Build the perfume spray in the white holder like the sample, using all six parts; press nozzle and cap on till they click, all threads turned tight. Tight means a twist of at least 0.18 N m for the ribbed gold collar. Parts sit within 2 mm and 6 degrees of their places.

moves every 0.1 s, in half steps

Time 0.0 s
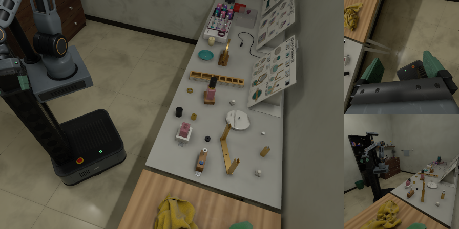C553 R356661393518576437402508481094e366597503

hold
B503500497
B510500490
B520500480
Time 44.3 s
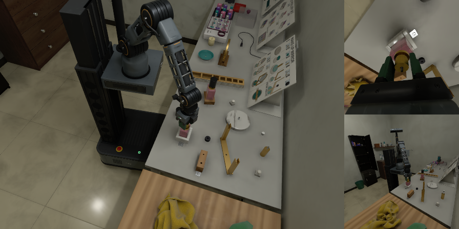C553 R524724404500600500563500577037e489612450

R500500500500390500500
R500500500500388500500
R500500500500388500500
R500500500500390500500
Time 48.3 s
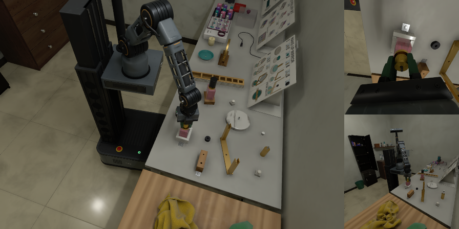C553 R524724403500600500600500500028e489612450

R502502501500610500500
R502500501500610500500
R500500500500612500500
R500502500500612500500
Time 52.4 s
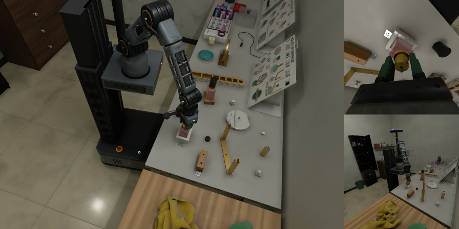C553 R525724403500600501446500584038e490612450

R500500500498390499500
R500500500498390499500
R499498502500388500500
R500500500500390500500
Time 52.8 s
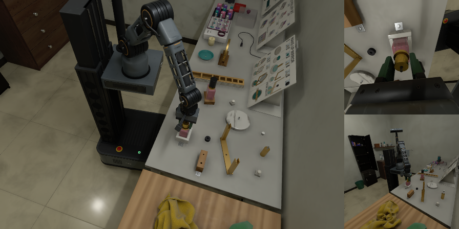C553 R525724404500600500401500516038e490612450

R500500500500390500500
R500500500500396500500
R500500500500434500500
R500500500
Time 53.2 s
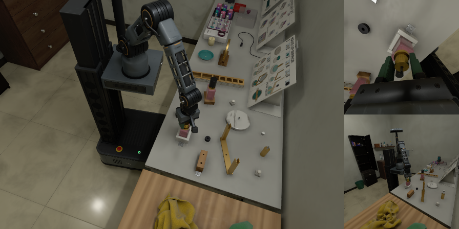C553 R525724404500600500409500458038e490612450

hold
R500500500500500500462
hold
hold
hold
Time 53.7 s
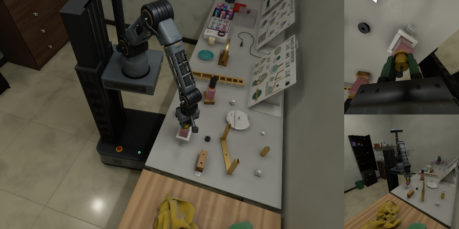C553 R525724403500600500410500457028e490612450

hold
hold
R500500500500508500500
R500500500500548500500
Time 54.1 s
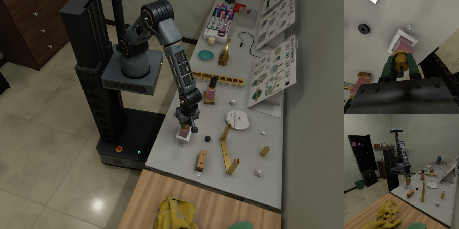C553 R525724403500600500407500464028e490612450

R500500500500588500500
R500500500500606500500
R500500500500610500500
R500500500500612500500
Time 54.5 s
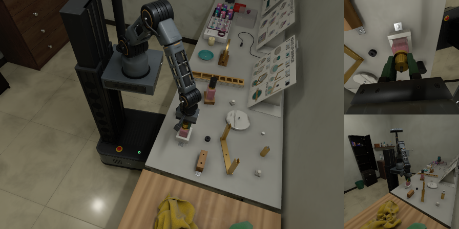C553 R525724403500600500409500541028e490612450

R500500500500612500500
R500500500500612500500
R500500500502610501500
R500500500502610501500
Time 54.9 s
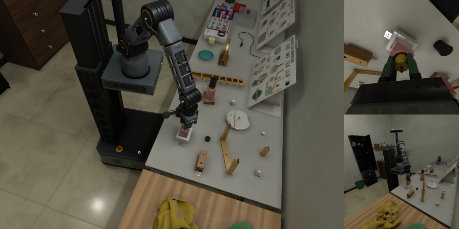C553 R525724403500600500469500595028e490612450

R500500500500610500500
R499500502500612500500
R499500502502612501500
R502500501502612501500
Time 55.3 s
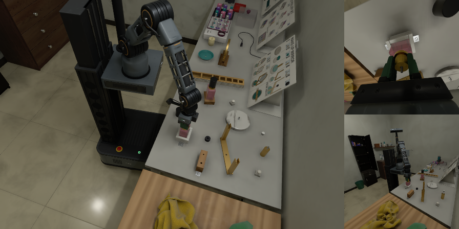C553 R524724403500600500550500586028e490612450

R502500501502610501500
R500500500500610500500
R499500502500610500500
R499500502500612500500
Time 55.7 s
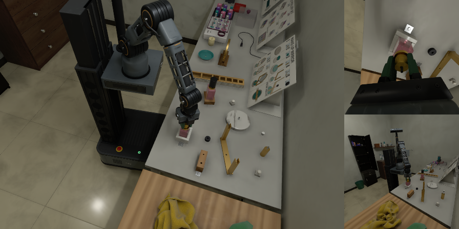C553 R524724403500600500598500521028e490613450

R500500500500612500500
R500500500500610500500
R502500501500610500500
R502500501500612500500
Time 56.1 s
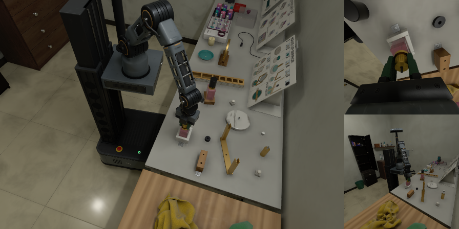C553 R525724403500600500581500441028e490613450

R500500500500612500500
R499500502501610498500
R499500502500610500500
R502500501500610500500
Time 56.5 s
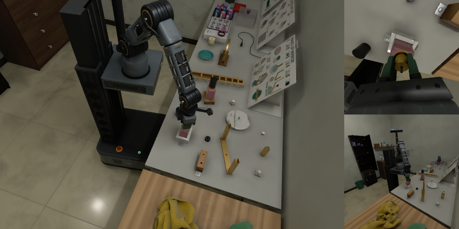C553 R524724403500600500511500401028e490612450

R502500501500612500500
R500500500500612500500
R500500500500604500500
R500500500500564500500
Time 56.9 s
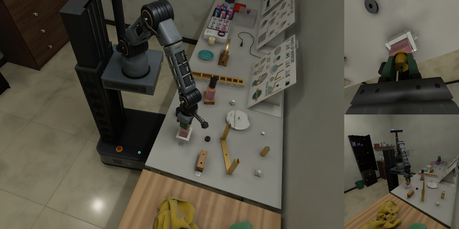C553 R524725403500600500438500421028e490613450

R500500500500522500500
hold
hold
R502500501500500500510
R502500501500500500509
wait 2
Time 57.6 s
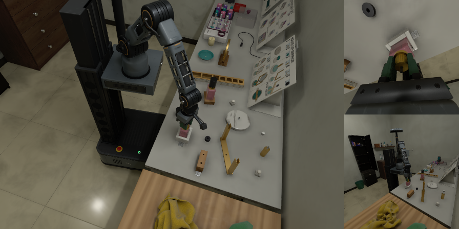C553 R525725403500600500435500424031e490613450

hold
hold
R498500499500476500500
R498500499500430500500
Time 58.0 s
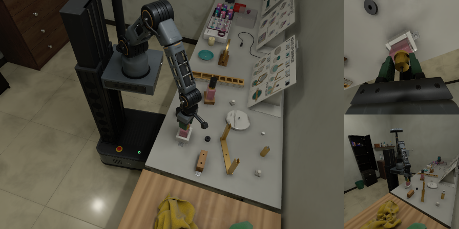C553 R525725403500600500447500415037e490613450

R500500500500400500500
R500500500500390500500
R500500500500390500500
R500500500500390500500
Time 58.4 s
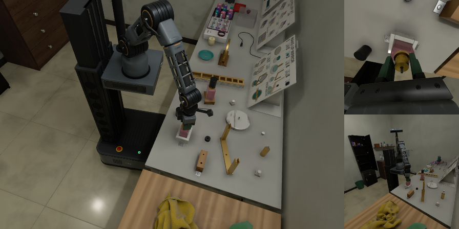C553 R525725403500600500526500403037e490613450

R500500500500390500500
R500500500500388500500
R500500500500388500500
R500500500500390500500
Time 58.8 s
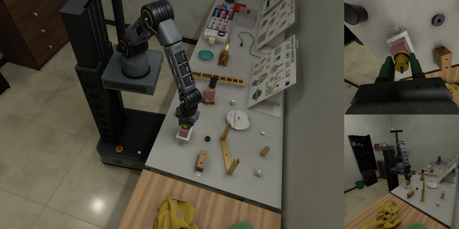C553 R525725403500600500589500455037e490613450

R500500500500390500500
R500500500500388500500
R500500500500390500500
R500500500500390500500
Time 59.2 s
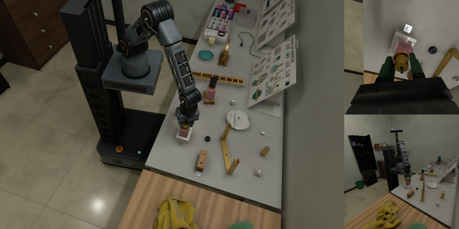C553 R525725403500600500594500535037e490613450

R500500500500390500500
R500500500500390500500
R500500500500388500500
R500500500500388500500
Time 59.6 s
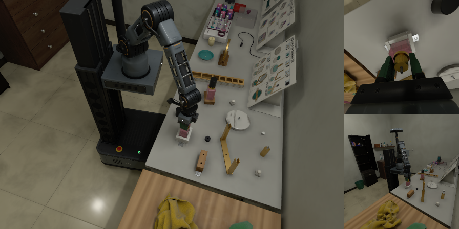C553 R525725403500600500536500593037e490613450

R500500500500390500500
R500500500500390500500
R500500500500390500500
R500500500500388500500
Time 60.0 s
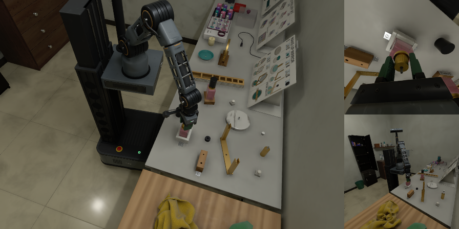C553 R525725403500600500455500590037e490613450

R500500500500388500500
R500500500498390499500
R500498500498390499500
R499498502500390500500
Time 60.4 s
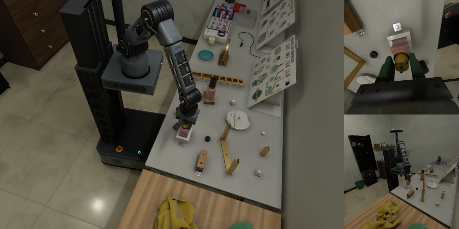C553 R525724403500600500404500527037e490613450

R500500500500388500500
R500500500500388500500
R500500500500414500500
R500500500500460500500
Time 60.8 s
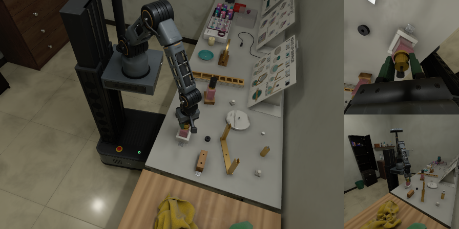C553 R525725404500600500409500459037e490613450

hold
hold
R500500500500500500463
hold
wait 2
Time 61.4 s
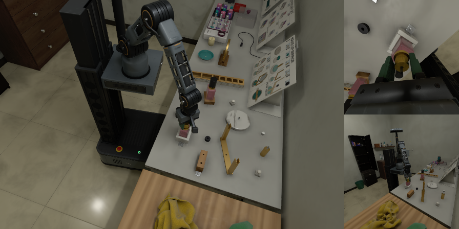C553 R525725403500600500409500458033e490613450

hold
hold
hold
hold
R500500500500522500500
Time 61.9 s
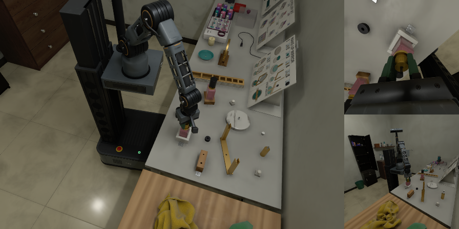C553 R525725403500600500409500458028e490613450

R500500500500560500500
R500500500500586500500
R500500500500594500500
R500500500500594500500
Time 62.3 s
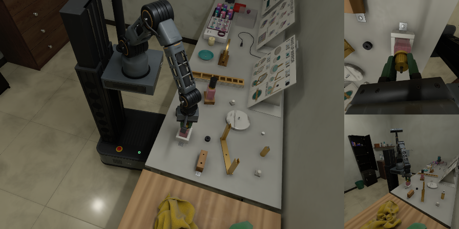C553 R525725403500600500401500513028e490613450

R500500500500594500500
R499500502500594500500
R499500502502596501500
R499500502502596501500
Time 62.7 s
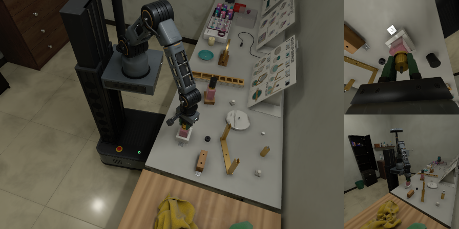C553 R525725403500600500433500574028e490613450

R499500502502596501500
R499500502500598500500
R499500502500598500500
R499500502502576501500
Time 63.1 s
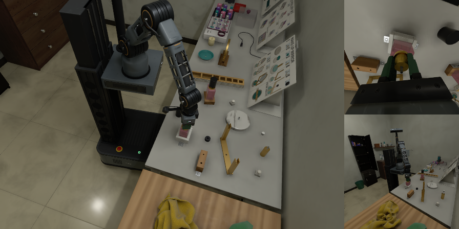C553 R525725403500600499498501600028e490613450

R499500502502538501500
hold
hold
R499500502500502500516
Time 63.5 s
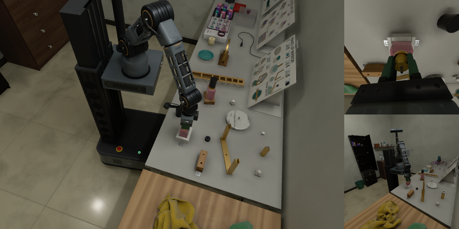C553 R525725403500600500514500599027e490613450

hold
hold
hold
hold
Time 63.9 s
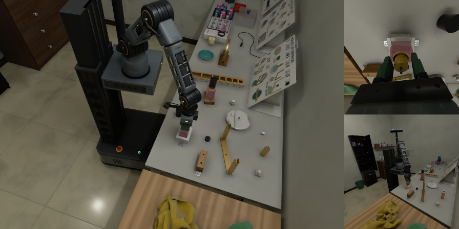C553 R524725404500600500514500599044e490613450

hold
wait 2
R500466500
R504434500500498500492
R518430501501486503500
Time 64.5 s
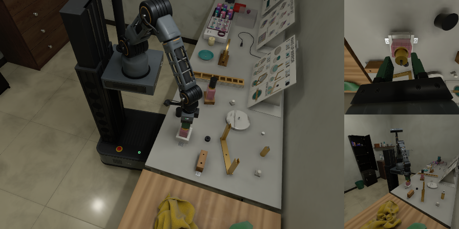C553 R525718404500600500514500599044e487610453

R536446503502472508500
R559466503501456514500
R572484504499444518500
R584494504496436518500
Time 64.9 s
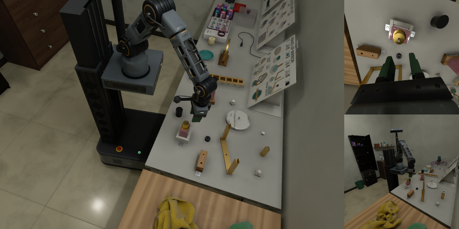C553 R536709404491600498483500599036e493611455

R591498504493430519500
R594500503491428518500
R592500502488430516500
R593500501484430514500
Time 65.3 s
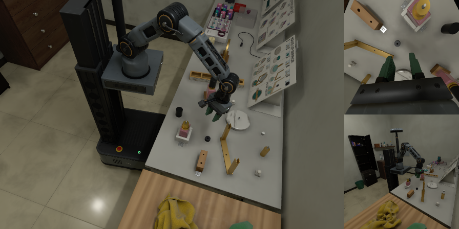C553 R556709405481597484435500576036e506619457

R595500502483430513500
R598500501482430510500
R599498502481430507500
R599498502481430505500
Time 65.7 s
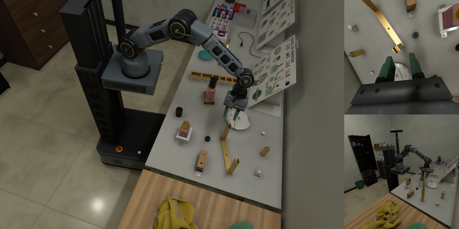C553 R577709405486592463406500533036e516628460

R602498501480428502500
R602498501478428498500
R601498503477430495500
R603498504479430492500
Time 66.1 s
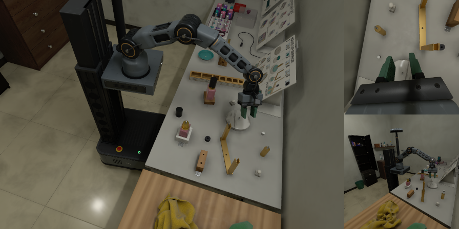C553 R599708406510584447402499480036e522634464

R605500505480428490500
R604508507481428489500
R601524507485432486500
R581556505488446486500
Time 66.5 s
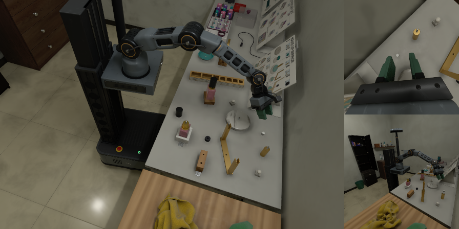C553 R622711408543576451425499434036e527644463

R556586504491462488500
R534602502495476492500
R519602500499486495500
R507584497500494496500
